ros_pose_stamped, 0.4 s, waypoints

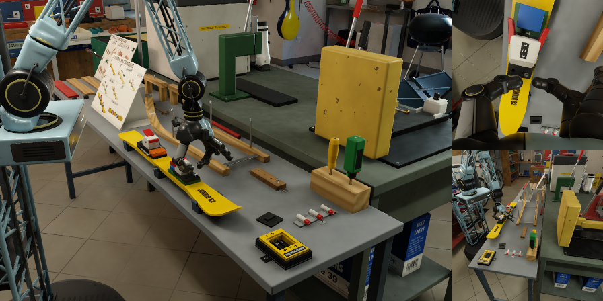R 533 -11 90, 0 0 -100, 83 56 0, 16, tips 0 -21 158, 30 124 157, 0 19 161, -30 124 157. Base. Camera 432 -1310 722, 14 91 -40, 99 -16 0
pose: {position: {x: 0.5334, y: -0.0115, z: 0.0904}, orientation: {x: 0.471, y: 0.882, z: 0.001, w: 0.000}}
gripper: {position: 0.0165}
thumb: {thumb_x: 0.0000, thumb_y: -0.0213, thumb_z: 0.1580}
index: {index_x: 0.0303, index_y: 0.1237, index_z: 0.1572}
middle: {middle_x: 0.0000, middle_y: 0.0185, middle_z: 0.1606}
ring: {ring_x: -0.0303, ring_y: 0.1243, ring_z: 0.1567}
base: {forward: 0.0000, left: 0.0000, turn_left: 0.000}

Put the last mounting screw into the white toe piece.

pose: {position: {x: 0.6029, y: -0.0122, z: 0.1010}, orientation: {x: 0.467, y: 0.884, z: -0.003, w: -0.002}}
gripper: {position: 0.0170}
thumb: {thumb_x: 0.0000, thumb_y: -0.0214, thumb_z: 0.1581}
index: {index_x: 0.0303, index_y: 0.1238, index_z: 0.1579}
middle: {middle_x: 0.0000, middle_y: 0.0187, middle_z: 0.1605}
ring: {ring_x: -0.0303, ring_y: 0.1245, ring_z: 0.1566}
base: {forward: -0.0001, left: 0.0000, turn_left: 0.000}
